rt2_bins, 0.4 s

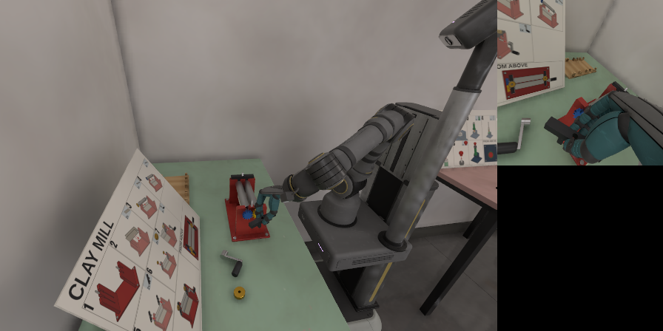R 423 175 130, 27 12 -95, 38 -92 -1, 9, tips 13 27 104, 17 48 106, 3 49 105. Base. Camera 567 614 536, -19 -85 -48, -98 19 5

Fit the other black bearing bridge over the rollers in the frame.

0 134 86 141 131 124 75 255 128 128 128 128 128 128 128 128 128 128 128 128
